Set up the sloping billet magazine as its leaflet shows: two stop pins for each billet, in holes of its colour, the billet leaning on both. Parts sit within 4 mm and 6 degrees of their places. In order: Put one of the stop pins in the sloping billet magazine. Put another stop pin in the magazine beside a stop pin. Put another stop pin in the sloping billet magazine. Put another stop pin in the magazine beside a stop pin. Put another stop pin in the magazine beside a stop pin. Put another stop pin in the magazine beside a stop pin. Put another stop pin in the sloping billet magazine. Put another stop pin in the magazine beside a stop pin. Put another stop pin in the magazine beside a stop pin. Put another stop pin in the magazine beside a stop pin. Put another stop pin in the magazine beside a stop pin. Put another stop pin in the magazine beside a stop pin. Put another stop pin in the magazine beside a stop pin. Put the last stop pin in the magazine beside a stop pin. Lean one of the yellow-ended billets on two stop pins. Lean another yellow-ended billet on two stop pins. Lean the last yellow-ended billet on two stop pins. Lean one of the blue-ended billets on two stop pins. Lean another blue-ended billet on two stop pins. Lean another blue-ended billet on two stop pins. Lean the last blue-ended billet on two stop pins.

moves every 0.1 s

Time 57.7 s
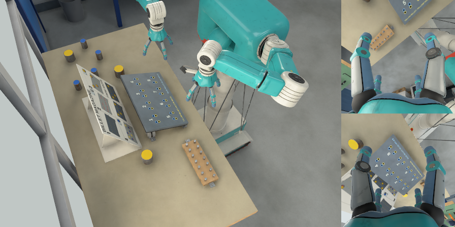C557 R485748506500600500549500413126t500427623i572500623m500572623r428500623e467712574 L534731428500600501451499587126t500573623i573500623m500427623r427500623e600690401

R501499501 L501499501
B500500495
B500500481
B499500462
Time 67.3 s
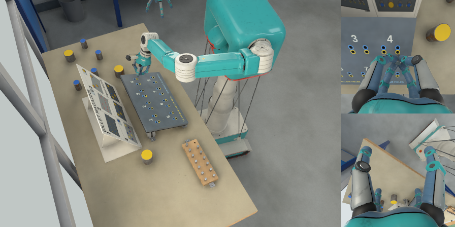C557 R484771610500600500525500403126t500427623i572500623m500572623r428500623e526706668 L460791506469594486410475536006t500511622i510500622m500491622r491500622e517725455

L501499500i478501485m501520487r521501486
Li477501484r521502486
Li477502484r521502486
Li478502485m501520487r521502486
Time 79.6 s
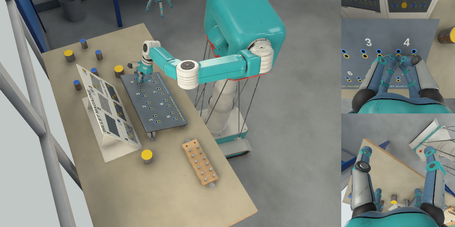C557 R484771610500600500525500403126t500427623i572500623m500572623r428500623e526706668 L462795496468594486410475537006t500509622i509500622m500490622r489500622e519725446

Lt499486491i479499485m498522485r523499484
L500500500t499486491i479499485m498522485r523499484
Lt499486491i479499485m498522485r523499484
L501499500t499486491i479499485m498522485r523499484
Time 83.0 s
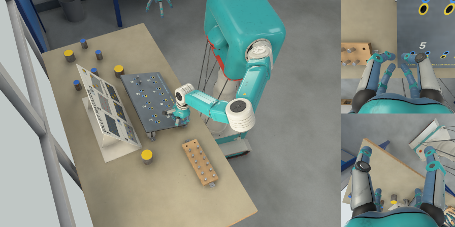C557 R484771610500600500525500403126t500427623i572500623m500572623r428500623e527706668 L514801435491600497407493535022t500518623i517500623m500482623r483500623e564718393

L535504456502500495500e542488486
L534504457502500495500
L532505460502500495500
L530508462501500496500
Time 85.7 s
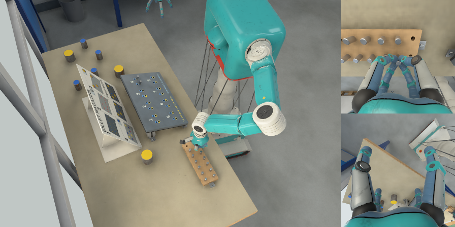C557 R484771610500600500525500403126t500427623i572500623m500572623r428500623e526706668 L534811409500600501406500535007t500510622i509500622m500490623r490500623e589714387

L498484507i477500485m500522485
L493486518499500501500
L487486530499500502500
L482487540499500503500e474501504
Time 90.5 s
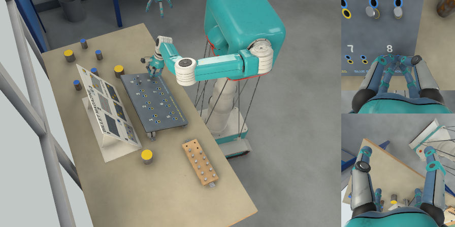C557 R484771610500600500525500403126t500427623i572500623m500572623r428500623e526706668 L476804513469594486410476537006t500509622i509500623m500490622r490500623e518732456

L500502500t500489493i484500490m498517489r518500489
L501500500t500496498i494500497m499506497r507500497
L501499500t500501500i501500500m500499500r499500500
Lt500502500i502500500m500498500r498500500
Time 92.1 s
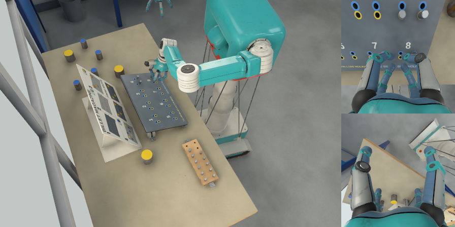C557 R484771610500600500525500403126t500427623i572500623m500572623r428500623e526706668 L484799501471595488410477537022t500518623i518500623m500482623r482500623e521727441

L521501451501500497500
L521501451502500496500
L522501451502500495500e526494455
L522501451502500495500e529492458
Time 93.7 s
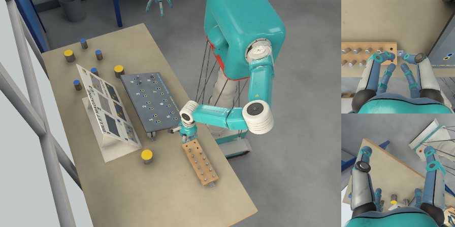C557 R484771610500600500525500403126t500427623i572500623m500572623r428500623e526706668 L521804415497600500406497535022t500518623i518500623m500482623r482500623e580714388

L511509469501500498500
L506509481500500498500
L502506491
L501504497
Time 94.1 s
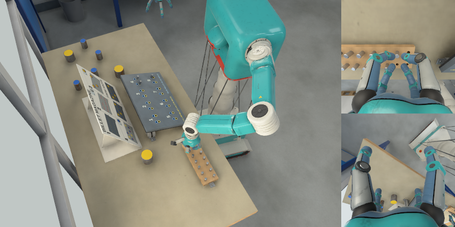C557 R484771610500600500525500403126t500427623i572500623m500572623r428500623e526706668 L524808405500600501406500535022t500518623i518500623m500482623r482500623e583715388

L501502499
hold
hold
L500499500
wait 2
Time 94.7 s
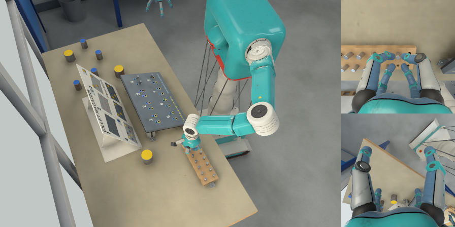C557 R484771610500600500525500403126t500427623i572500623m500572623r428500623e526706668 L524809405500600501406500535022t500518623i518500623m500482623r482500623e583716388

L501505500
L501510500500500501500t500495500i496500500m500503501r504500500
L501511500i495500500m500504501r505500500
L501510500t500494500i495500500m500504500r505500500
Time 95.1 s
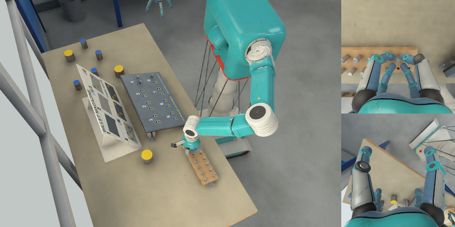C557 R484771610500600500525500403126t500427623i572500623m500572623r428500623e526706668 L524812405499600501406499535017t500515623i515500623m500484624r485500623e582718388

L501506500t500494500i495500500m500506500r505500500
L500501500t500495500i495500500m500506500r505500500
Lt500494500i495500500m500506500r505500500
Lt500498499i498500499m500503499r502500499
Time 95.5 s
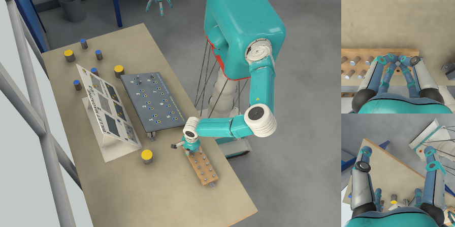C557 R484771610500600500525500403126t500427623i572500623m500572623r428500623e526706668 L524814405499600501406499535009t500510624i511500624m500488625r488500624e581719388

L501498500t500492495i490500494m500512493r511500494
L501491500t500486491i481500488m500521487r519500488
L500482500t500482488i476500484m500526482r524500483
L499481503
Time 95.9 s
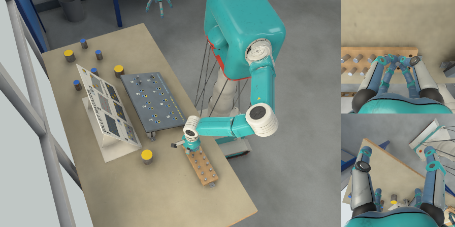C557 R484771610500600500525500403126t500427623i572500623m500572623r428500623e526706668 L524811405499600501406499535006t500508623i509500623m500489624r490500623e583717387

L498484508i478500485
L495484519500500501500e494493502
L491482532499500502500e488493503
L487483543498500503500e480497505
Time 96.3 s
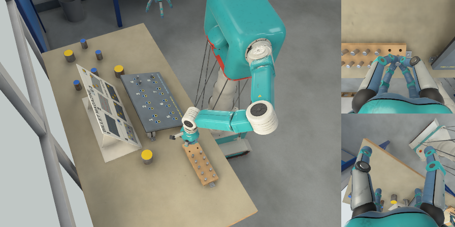C557 R484771610500600500525500403126t500427623i572500623m500572623r428500623e526706668 L522804413498600500406498535006t500508623i509500622m500489624r490500623e581714388

L484486549498500504500
L482490551498500504500
L481492551498500505500
L481494552498500505500
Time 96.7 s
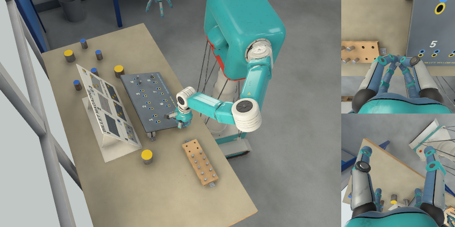C557 R484771610500600500525500403126t500427623i572500623m500572623r428500623e527706668 L513799435492600497407493535006t500508623i509500622m500489624r490500623e567716392

L481494552498500505500
L480495552498500506500e457507524
L480497551498500506500e456508530
L479497551497500506500e457508535
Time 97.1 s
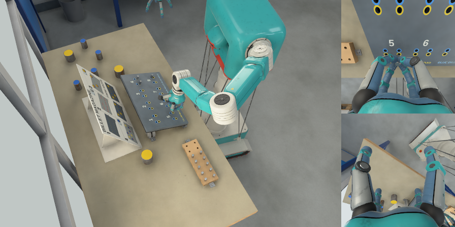C557 R484771610500600500525500403126t500427623i572500623m500572623r428500623e526706668 L504798457484598493408487536006t500508623i509500622m500489624r490500623e547719403

L480497551497500506500e459508539
L480497551498500506500
L479498551498500506500t500484490i479499485m499526482r523499484
L479498551498500505500
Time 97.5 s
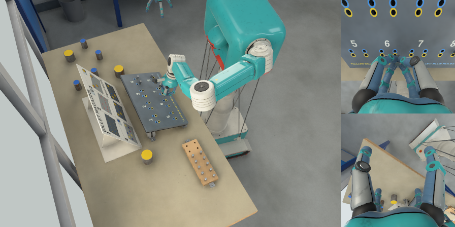C557 R484771610500600500525500403126t500427623i572500623m500572623r428500623e526706668 L494797479475596489409481536006t500508623i509500622m500489624r490500623e530723420

L480498551498500505500
L481499547498500505500
L482501541499500504500
L487502529
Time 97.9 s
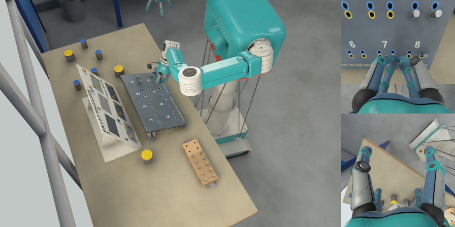C557 R484771611500600500525500403126t500427623i572500623m500572623r428500623e526706668 L485798500469594486410476537006t500508623i509500622m500489624r490500623e521727441

L491503517
L495503508i479499486m499526482r523499484
L498503503
L500501501500500501500
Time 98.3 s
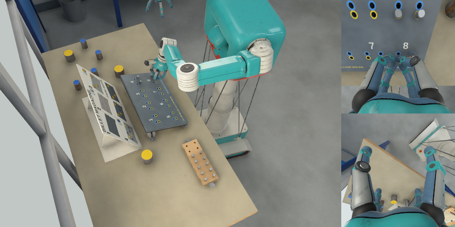C557 R484771610500600500525500403126t500427623i572500623m500572623r428500623e526706668 L482800505469594486410476537006t500508623i509500622m500489624r490500623e519728446

L500500500
hold
hold
Li479499486m499526481r523499484
Li479499486m499526481r523499484
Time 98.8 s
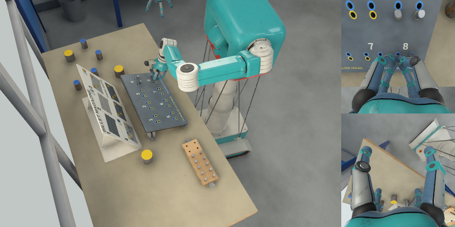C557 R484771610500600500525500403126t500427623i572500623m500572623r428500623e526706668 L481800505468594486410475537006t500508623i509500622m500489623r490500623e519729446

Li480499486m499526481r523499484
Li480499486m499526481r523499484
Li480499486m499526481r523499484
L501499500499500499500i480499486m499526481r523499484
L501501500i480499486m499526481r523499484
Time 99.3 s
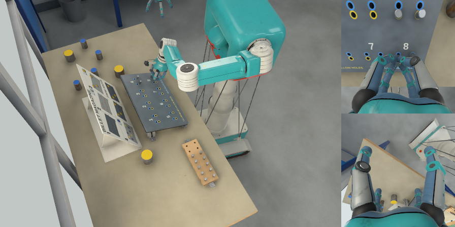C557 R484771610500600500525500403126t500427623i572500623m500572623r428500623e526706668 L481800504469594486410476537006t500508623i509500622m500489623r490500623e519729446

L500503501i480499486m499526481r523499484
L500504500i480499487m499526482r523499484
L499504499i480498487m499526482r523499484
L498504499i480498487m499526482r523499484
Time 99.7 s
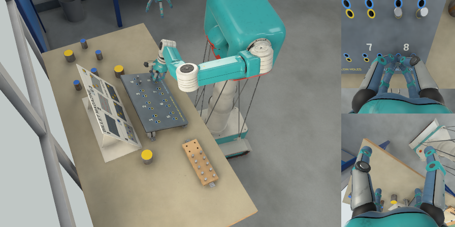C557 R484771610500600500525500403126t500427623i572500623m500572623r428500623e526706668 L481802504469594486410476537006t500508623i509500622m500489623r490500623e519730447

L499503500i480498486m498526481r523498484
Lt499485490i480498486m498526481r523498484
Li480498487m498526481r523498484
Li480498487m498526481r523498484
Li480498487m498526481r523498484
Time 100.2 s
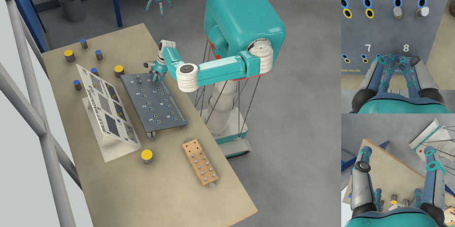C557 R484771610500600500525500403126t500427623i572500623m500572623r428500623e526706668 L480803504469594486410476537006t500508623i509500622m500489623r490500623e519731447

L500501499i480498487m498526481r523498484
L500503499i480498487m498526481r523498484
L500503500i480498487m498526481r523498484
L500502500t500488493i484499491m499521487r518499489
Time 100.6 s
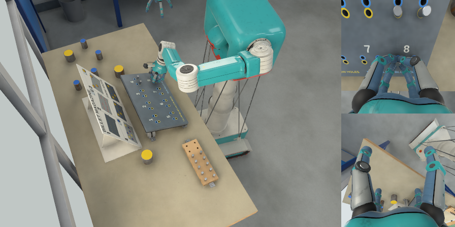C557 R484771610500600500525500403126t500427623i572500623m500572623r428500623e526706668 L480805504469594486410476537006t500508623i509500622m500489623r490500623e519731447

Lt500496498i494499497m499508496r507499497
L501498500t500501500i501500500m500499500r499500500
Lt500502500i502500500m500498500r498500500
Lt500503500i503500500m500497500r497500500
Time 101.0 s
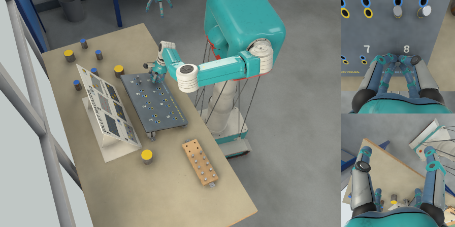C557 R484771610500600500525500403126t500427623i572500623m500572623r428500623e526706668 L480805504469594486410476537011t500511623i512500623m500486624r488500623e519731447

Lt500504499i504500499m500497499r496500499
Lt500506500i506500500m500495500r494500500
Lt500505500m500497499r496500500
L502496500m500498500
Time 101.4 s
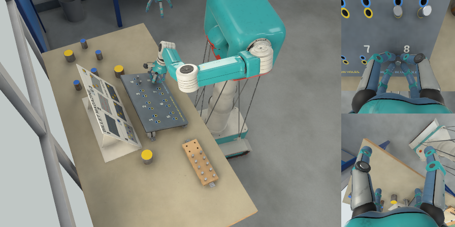C557 R484771610500600500525500403126t500427623i572500623m500572623r428500623e526706668 L480805504469594486410476537020t500517623i517500623m500483623r483500623e519731447

L504490501
L506486500t500501500
L508487496e500489495
L511490487
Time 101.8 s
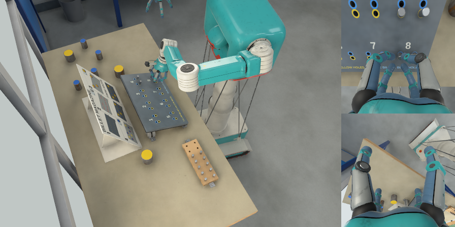C557 R484771610500600500525500403126t500427623i572500623m500572623r428500623e526706668 L483800503469594486410476537022t500518623i518500623m500482623r483500623e519728445

L516494474501500499500
L521499463502500497500
L523502457502500497500
L524503454501500496500
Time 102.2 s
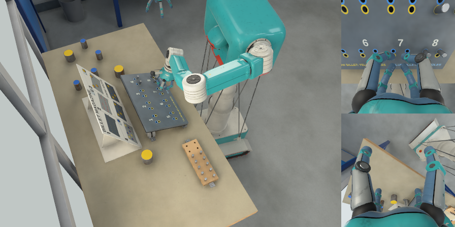C557 R484771610500600500525500403126t500427623i572500623m500572623r428500623e526706668 L492800486472595488409478537022t500518623i518500623m500482623r483500623e525726429

L525504454502500496500
L525504454502500496500
L525503454502500495500e532491460
L526503453502500495500
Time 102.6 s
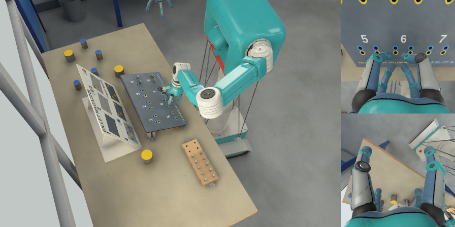C557 R484771610500600500525500403126t500427623i572500623m500572623r428500623e526706668 L504802466479597491408483536022t500518623i518500623m500482623r483500623e539724411

L526502453502500495500
L526503453502500494500
L526503453502500494500
L525502454502500495500e543486476
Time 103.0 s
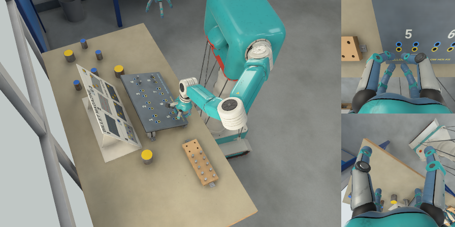C557 R484771610500600500525500403126t500427623i572500623m500572623r428500623e527706668 L515804446487599495407489535022t500518623i518500623m500482623r483500623e557720396

L525501453502500495500
L525501453502500495500
L525501453502500495500
L524500453502500495500
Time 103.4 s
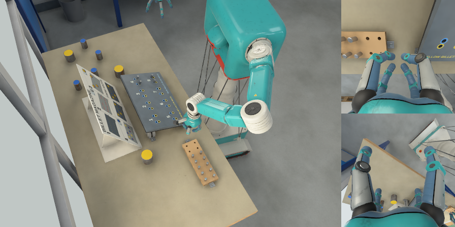C557 R484771610500600500525500403126t500427623i572500623m500572623r428500623e526706668 L526804425494600498407495535022t500518623i518500623m500482623r483500623e577714389

L524500453502500495500
L523502455502500496500
L519503460501500497500
L514505469
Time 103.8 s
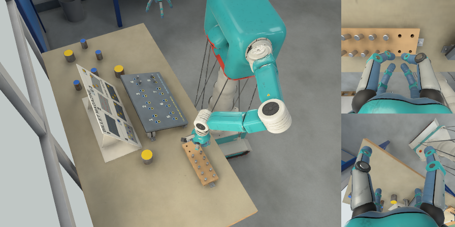C557 R484771610500600500525500403126t500427623i572500623m500572623r428500623e526706668 L536806407499600501406499535022t500518623i518500623m500482623r483500623e591711387

L509506480500500499500
L505505489500500499500
L502503495
L501502498
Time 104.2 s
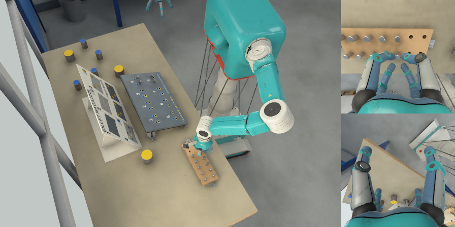C557 R484771610500600500525500403126t500427623i572500623m500572623r428500623e526705668 L537808402500600501406499535022t500518623i518500623m500482623r483500623e593711387

hold
hold
L501499500
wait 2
L500505500
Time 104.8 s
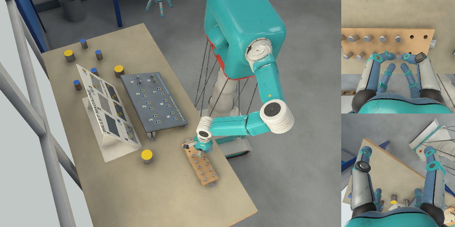C557 R484771610500600500525500403126t500427623i572500623m500572623r428500623e526705668 L538809402500600501406499535022t500518623i518500623m500482623r483500623e594711387

L501510501t500496500i496500500m500504500r504500500
L501511501m500505500r505500500
L501510500t500495500i495500500m500505500r505500500
L501506500t500495500i495500500m500506500r505500500
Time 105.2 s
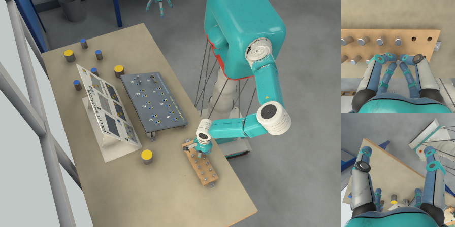C557 R484771610500600500525500403126t500427623i572500623m500572623r428500623e526705668 L538814402500600501406500535013t500513623i514500623m500487623r487500623e592713387

Lt500495500i495500500m500505500r505500500
Lt500495500i495500500m500506500r505500500
Lt500499499i498500499m500503498r502500499
L500497500t500493496i489500494m500512493r511500494
L500491500t500487491i481500487m500520486r520500487
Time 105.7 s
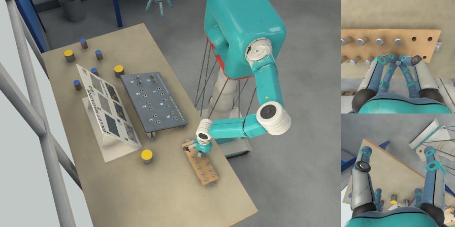C557 R484771610500600500525500403126t500427623i572500623m500572623r428500623e526705668 L538814402500600501406500535008t500511623i511500623m500489624r489500624e591714387

L500483501t500483489i476500484m500524483r524500483
L499482503i477500485r523500484
L498486506
L493487517500500501500m500523485r522500485
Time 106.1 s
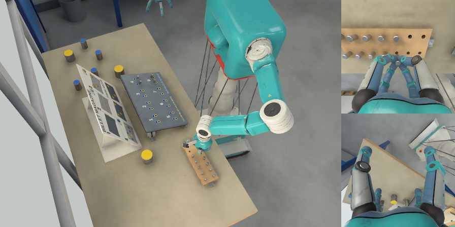C557 R484771610500600500525500403126t500427623i572500623m500572623r428500623e526705668 L537808403500600501406499535006t500510623i510500623m500490623r491500623e593711387

R500499500 L487486529499500502500e487497502
L482488540498500503500
L479490546498500504500
L477492548498500505500
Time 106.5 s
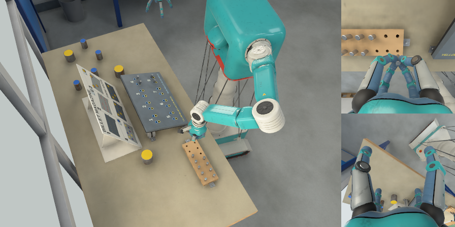C557 R484771611500600500525500403126t500427623i572500623m500572623r428500623e526706668 L529803419495600499406496535006t500510623i510500623m500490623r491500623e585711388

L476494548498500505500
L475495549498500505500e454508512
L476495548498500506500
L476495548498500506500
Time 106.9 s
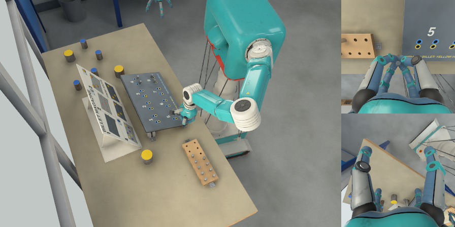C557 R484771611500600500525500403126t500427623i572500623m500572623r428500623e526706668 L518801440488599495407490535006t500510623i510500623m500490623r491500623e565715393

L476495548498500506500
L475495547497500506500
L475495548497500506500e454508534
L475495547497500506500
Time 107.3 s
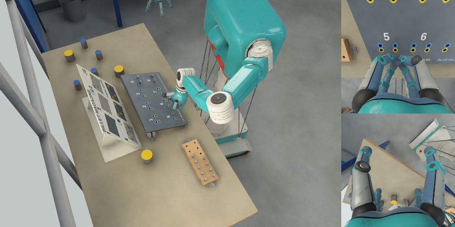C557 R484771610500600500525500403126t500427623i572500623m500572623r428500623e526706668 L506799461479597491408484536006t500510622i510500623m500490623r491500623e545720405

L476495547498500506500
L476495548498500505500
L476495546498500505500
L477497542498500504500
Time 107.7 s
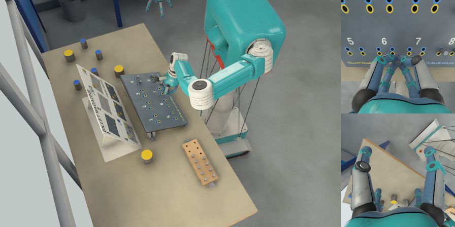C557 R484771610500600500525500403126t500427623i572500623m500572623r428500623e526706668 L495798481472595487409478537006t500510622i510500623m500490623r491500623e529724422

L480499537499500503500
L486501525e487502528
L491503514500501502500
L495503507
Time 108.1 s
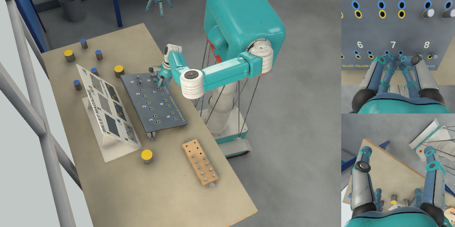C557 R484771611500600500525500403126t500427623i572500623m500572623r428500623e526706668 L488799493469594486410476537006t500510622i510500623m500490623r491500623e523725435

L498502503
L500501501500500500500
L500500500
hold
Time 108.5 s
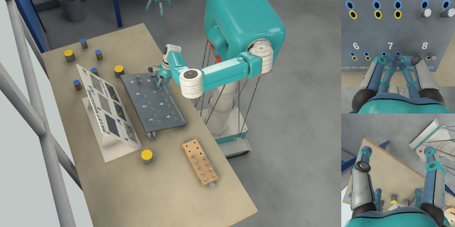C557 R484771610500600500525500403126t500427623i572500623m500572623r428500623e526706668 L487800494469594486411476538006t500510622i510500623m500490623r491500623e522726436

hold
hold
L500499500
L500501500500499500500
